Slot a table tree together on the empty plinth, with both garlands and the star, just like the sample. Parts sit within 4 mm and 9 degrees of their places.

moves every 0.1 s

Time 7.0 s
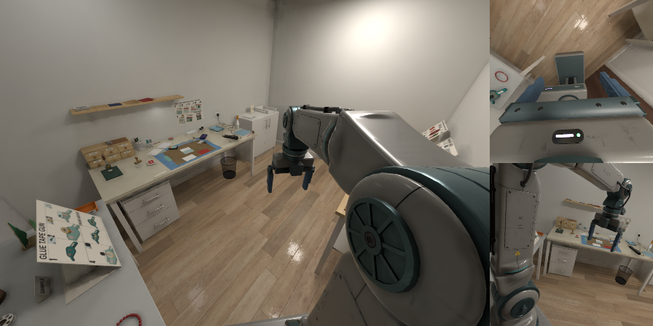C532 R536591348500600500599500512110e534526261

B538501514
B543501517
B548501517
B553501517
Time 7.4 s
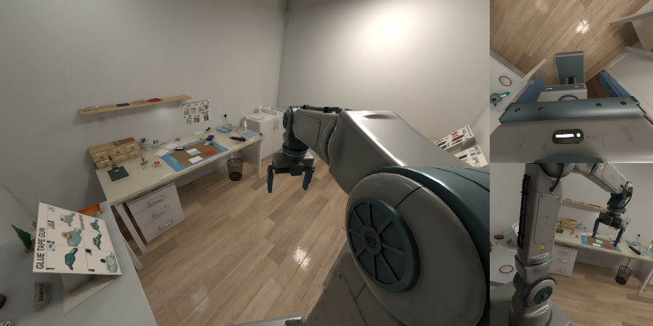C532 R536591348500600500599500512110e534526261

B557501519
B560501521
B563501522
B566502524
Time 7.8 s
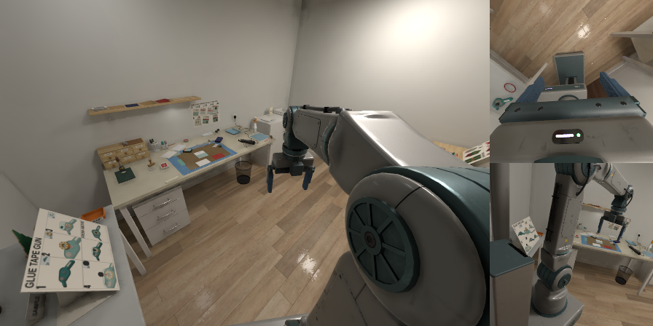C532 R536591348500600500599500512110e534526264

B569502525
B571502524
B573502523
B575502525
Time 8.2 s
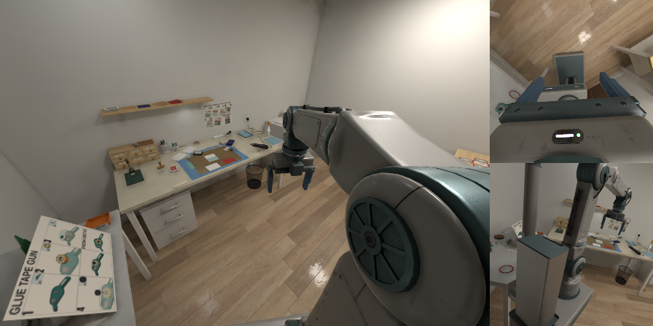C532 R536592348500600500599500512110e534526261

B576502526
B576502526
B576502527
B576502527
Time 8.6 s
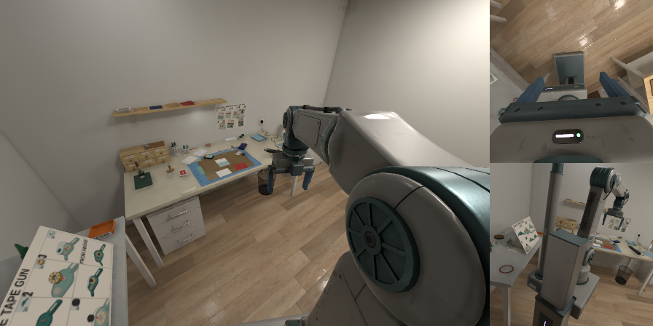C532 R536592348500600500599500512110e534526261

B576502526
B575502525
B573502525
B571502525
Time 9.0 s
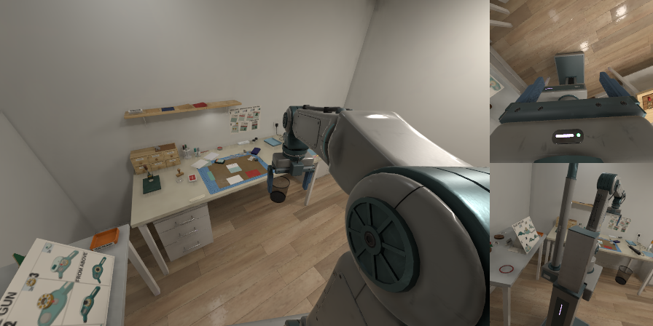C532 R536592348500600500599500512110e534526260

B569502524
B567502523
B564501521
B561501520
